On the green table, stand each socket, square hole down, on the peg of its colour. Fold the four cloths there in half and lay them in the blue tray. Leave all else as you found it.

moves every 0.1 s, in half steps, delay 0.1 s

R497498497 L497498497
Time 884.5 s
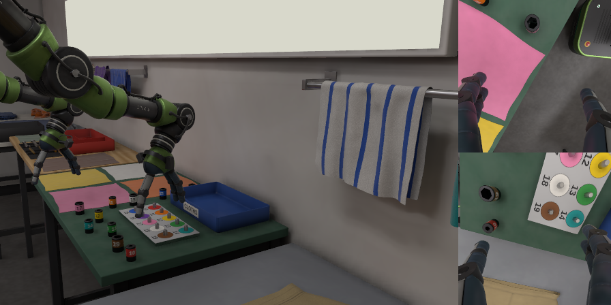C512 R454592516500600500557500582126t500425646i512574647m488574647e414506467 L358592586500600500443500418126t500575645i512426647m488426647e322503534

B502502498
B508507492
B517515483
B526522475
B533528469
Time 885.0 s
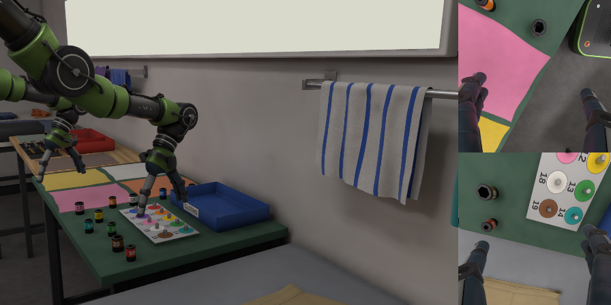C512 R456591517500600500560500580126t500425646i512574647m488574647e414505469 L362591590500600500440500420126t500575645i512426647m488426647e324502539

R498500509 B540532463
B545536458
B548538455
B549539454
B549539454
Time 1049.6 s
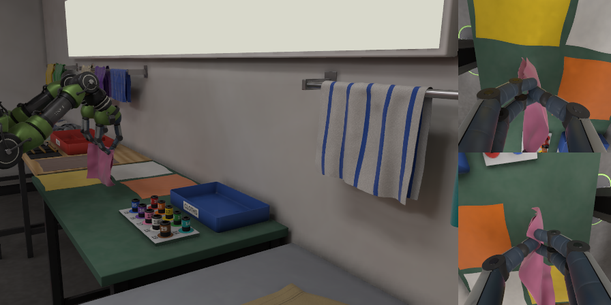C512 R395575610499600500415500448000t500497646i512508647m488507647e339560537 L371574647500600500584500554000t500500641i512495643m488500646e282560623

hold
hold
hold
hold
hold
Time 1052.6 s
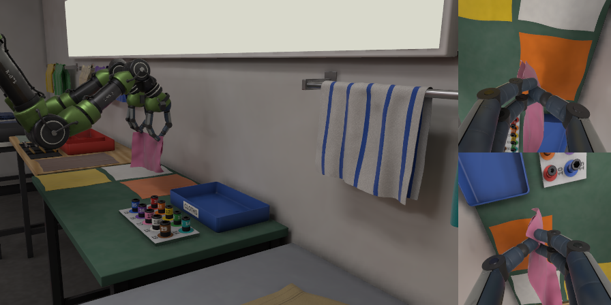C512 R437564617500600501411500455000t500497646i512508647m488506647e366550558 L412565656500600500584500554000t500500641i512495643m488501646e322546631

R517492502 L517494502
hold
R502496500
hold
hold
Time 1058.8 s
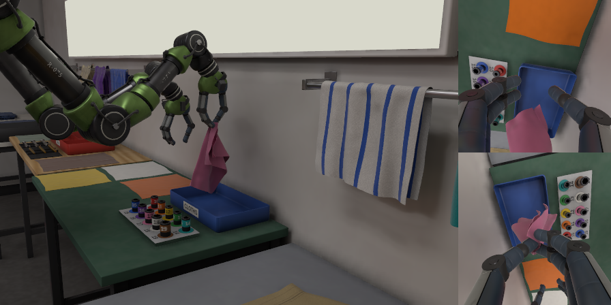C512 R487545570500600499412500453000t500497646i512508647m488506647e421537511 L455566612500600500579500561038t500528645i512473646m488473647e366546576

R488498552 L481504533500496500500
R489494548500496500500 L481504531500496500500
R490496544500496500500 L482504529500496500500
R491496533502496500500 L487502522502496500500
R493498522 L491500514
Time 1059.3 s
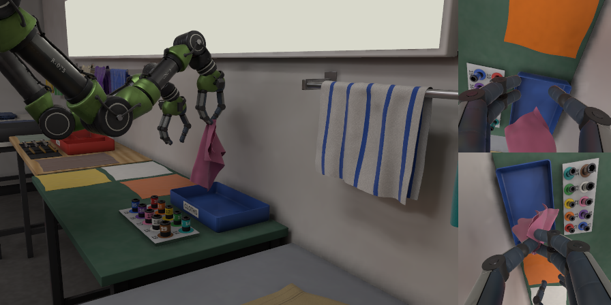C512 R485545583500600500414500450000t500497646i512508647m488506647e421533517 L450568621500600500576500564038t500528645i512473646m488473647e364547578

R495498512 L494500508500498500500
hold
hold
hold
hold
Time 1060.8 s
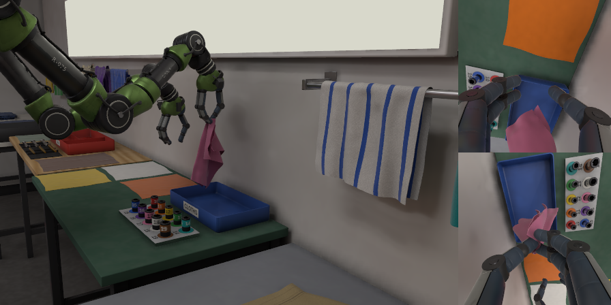C512 R484544586500600500414500449000t500497646i512508647m488507647e421532519 L449568623500600500575500566038t500528645i512473646m488473647e364547579

hold
hold
hold
hold
hold
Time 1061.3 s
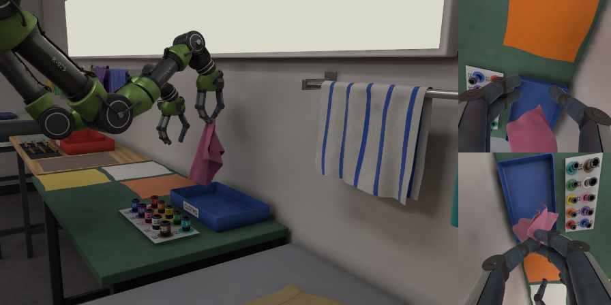C512 R484544586500600500414500449000t500497646i512508647m488507647e421532519 L449568623500600500575500566038t500528645i512473646m488473647e364547579

hold
hold
hold
hold
hold
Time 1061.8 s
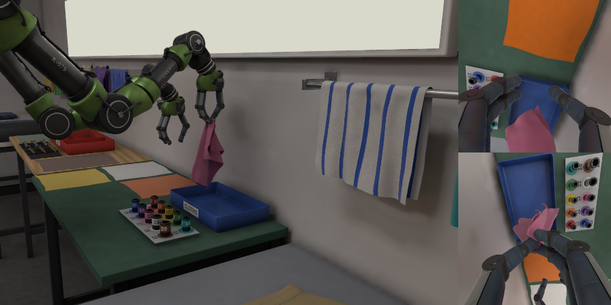C512 R484544586500600500414500449000t500497646i512508647m488507647e421532519 L449568623500600500575500566038t500528645i512473646m488473647e364547579

hold
hold
hold
hold
hold
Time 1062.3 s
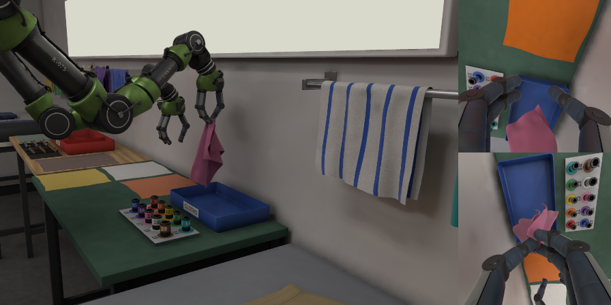C512 R484544586500600500414500449000t500497646i512508647m488507647e421532519 L449568623500600500575500566038t500528645i512473646m488473647e364547579

hold
hold
hold
hold
hold
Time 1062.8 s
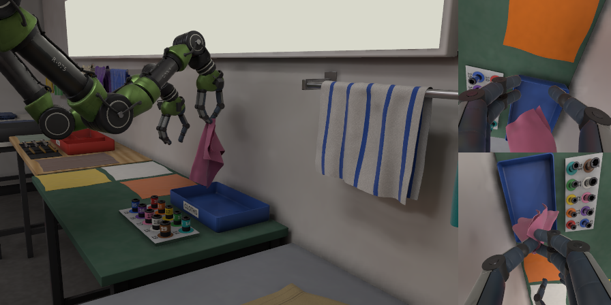C512 R484544586500600500414500449000t500497646i512508647m488507647e421532519 L449568623500600500575500566038t500528645i512473646m488473647e364547579

hold
hold
hold
hold
hold
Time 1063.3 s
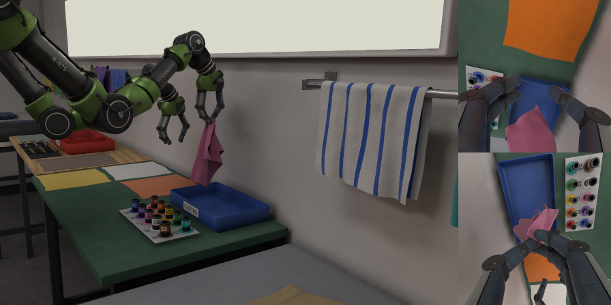C512 R484544586500600500414500449000t500497646i512508647m488507647e421532519 L449568623500600500575500566038t500528645i512473646m488473647e364547579

hold
hold
hold
hold
hold
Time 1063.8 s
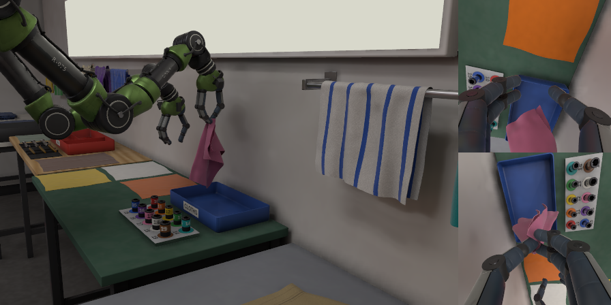C512 R484544586500600500414500449000t500497646i512508647m488506647e421532519 L449568623500600500575500566038t500528645i512473646m488473647e364547579

hold
hold
hold
hold
hold
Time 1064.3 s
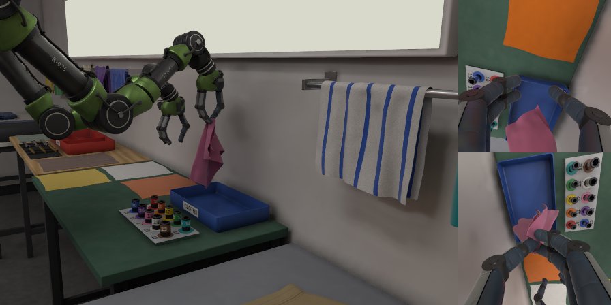C512 R484544586500600500414500449000t500497646i512508647m488506647e421532519 L449568623500600500575500566038t500528645i512473646m488473647e364547579

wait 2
R497498497500502500500 L499498496500498498500t500504500i500497500m500496500
R499498496500504500500 L498500492497496497500
R499498496500510500500 L499502488495494495500i500497500
R501498496500514500500 L501502485492490492500t500501500
R501498496500520500500 L502504481489486490500
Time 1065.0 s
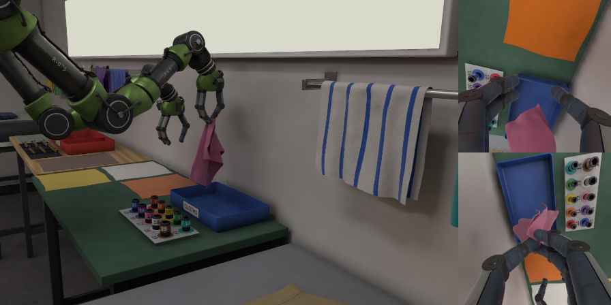C512 R484544586500600500413500451000t500497646i512508647m488506647e421532519 L450568622502600498574500567044t500532645i512470646m488470647e363547579

R501498494500522500500 L501504479489484488500
R501498494500524500500 L503504477488484486500
R501498494498524500500 L502504475488484484500
R501498494498524500500 L500504475486484485500
R501498494500524498500 L500504475488482484500
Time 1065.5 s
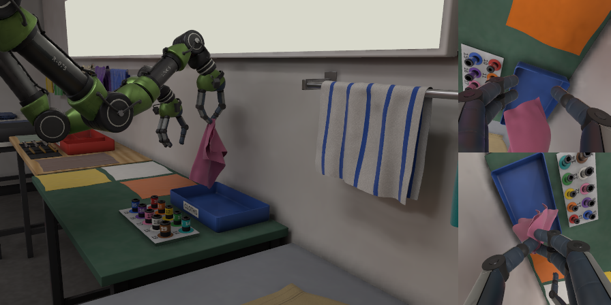C512 R485544585500600500406500466000t500497646i512508647m488506647e421531520 L451570618512599490566500575045t500532645i512469646m488469647e360549577

R501498494500524498500 L503504477488482484500
R501498494500524500500 L502506475488484484500
R501498494500524500500 L502504475490484484500
R501498494500526500500 L500506475490484484500
R502498493500526500500 L502506475490484484500
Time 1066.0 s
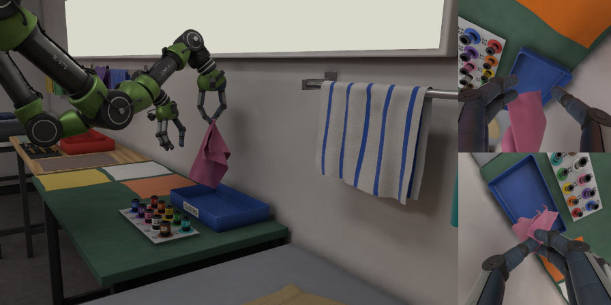C512 R485544584500600500401500483000t500497646i512508647m488506647e421530521 L452571613524596484556500583045t500532645i512469646m488469647e355552575

R502498493500524500500 L500506475490484484500
R501498494500524500500 L500506475492482483500
R501498494500524498500 L500506475492482483500
R501498494500524500500 L502506475492484483500
R501498494500524500500 L502506475492484483500
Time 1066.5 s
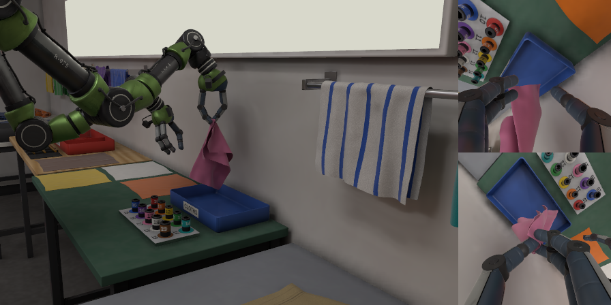C512 R486544583500600500400500504000t500497646i512508647m488506647e421528523 L452572607540590481543500590045t500532645i512469646m488469647e348555571

R502498493500524500500 L502504475493484481500
R502498493500524500500 L500506475493482481500
R502498493500526500500 L502504475493482481500
R501498494500526500500 L502506473494484483500
R501498494500524500500 L502506473496484482500
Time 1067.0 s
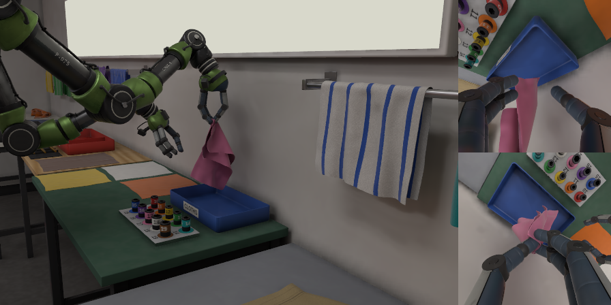C512 R487544582500600500403500523000t500497646i512508647m488506647e422526524 L454574602554582483531500595045t500532645i512469646m488469647e341558567

R501498494500524500500 L502506473495484481500
R502498493500524500500 L502506473495484481500
R501498494500524500500 L502506475495484481500
R501498494500524500500 L502506475498482482500
R501500494500526500500 L502506475498482482500
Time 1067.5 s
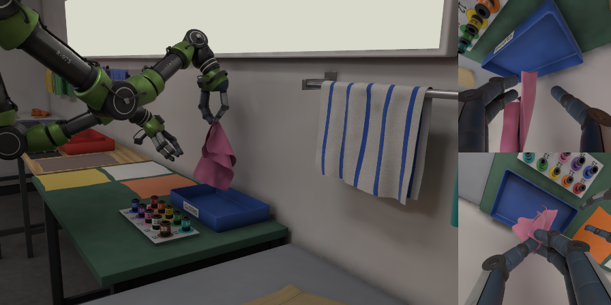C512 R487544581500600500409500541000t500497645i512508647m488506647e423524525 L455575596567573487519500598045t500532645i512469646m488469647e334559563

R502498493500526500500 L502506473497484480500
R502498493500524500500 L502506473499484480500
R501498494500522500500 L500508475500484482500
R501498496500518500500 L501506477501486485500
R499498496498514500500 L500504484500490490500
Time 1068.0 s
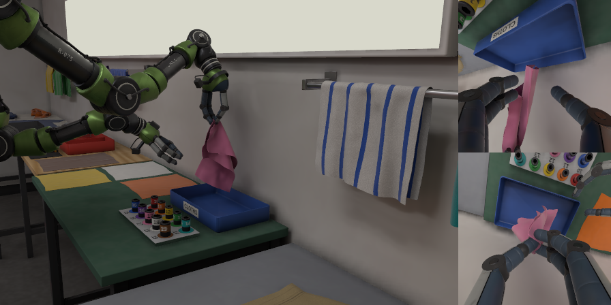C512 R488544580500600500419500558000t500497645i512508647m488506647e425522527 L456577591579562496505499600045t500532645i512469646m488469647e328560560

R499498496500510500500 L502500489500494492500
hold
hold
hold
hold
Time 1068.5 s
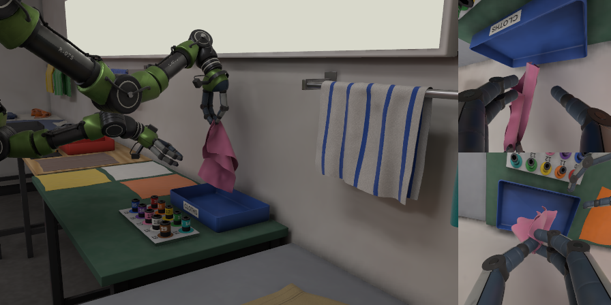C512 R488544580500600500423500564000t500497645i512508647m488506647e425521527 L456577589582557500500499600045t500532645i512469646m488469647e326560560

hold
hold
hold
hold
hold
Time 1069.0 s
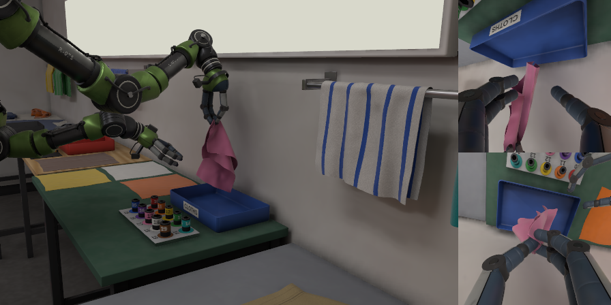C512 R488544580500600500423500564000t500497645i512508647m488506647e425521527 L456577589582557500500499600045t500532645i512469646m488469647e326560560

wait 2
L501500498
L505502497
L512506497500500498500
L520508497
L526512498
L530514497500500498500
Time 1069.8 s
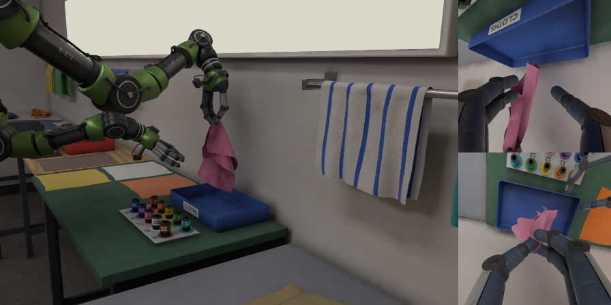C512 R488544580500600500423500564000t500497645i512508647m488506647e425521527 L458578589582557500500500600045t500532645i512469646m488469647e327560560

L532516496
L534514496499500496500
L534514496
L532514496
L532514496501500498500
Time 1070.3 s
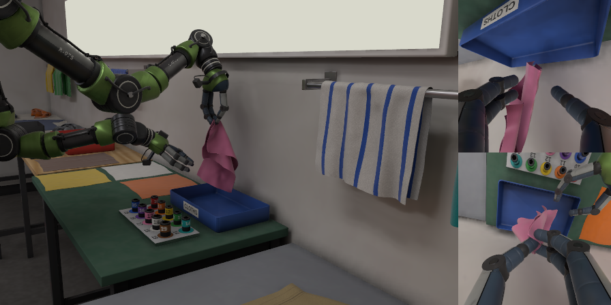C512 R488544580500600500423500564000t500497645i512508647m488506647e425521527 L466582589583555500500500600045t500532645i512469646m488469647e334559561

L532514496501500496500
L530512495
L526512496
L518508498
L510506498
